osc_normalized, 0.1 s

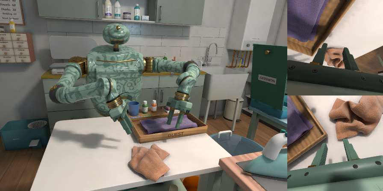R 628 -36 96, 20 43 -88, 92 -39 2, 43. L 640 174 95, 17 -32 -93, 92 38 4, 42. Base. Camera 1315 -215 495, -89 31 -32, 32 95 4

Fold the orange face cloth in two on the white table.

[0.022, -0.020, -0.043, 0.024, -0.004, -0.013, 0.22, 0.102, -0.088, -0.003, -0.070, -0.004, 0.055, 0.18, 0.000, 0.000, 0.000]
